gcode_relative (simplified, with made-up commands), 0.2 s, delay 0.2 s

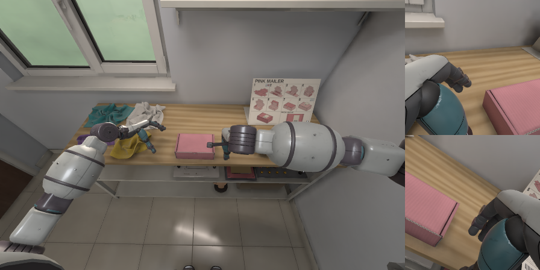R 548 -101 927, 0 0 -100, 100 -5 0, 58, tips 21 18 154, 30 96 155, 6 96 154. L 641 248 886, -6 -61 -79, -99 12 -2, 119, tips 21 19 150, 30 -131 153, 6 -133 153. Base. Head 1 50. Camera 140 1 1514, 64 1 -76, 2 -100 0

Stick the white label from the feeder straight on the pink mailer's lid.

T1 G91 G1 X-4.1 Y-46.4 Z6.6 A-0.5 B-3.9 C-1.9 S35.3
T1 M100 (thumb) 0.1 2.2 0.0
T1 M100 (index) 0.0 -1.3 0.0
T1 M100 (middle) 0.0 -1.5 0.0
T2 G91 G1 X2.2 Y-1.5 Z2.3 A3.9 B-1.0 C-6.7 S101.6
T2 M100 (thumb) -0.1 -6.8 0.5
T2 M100 (index) -0.1 5.8 -0.3
T2 M100 (middle) 0.0 7.3 0.0
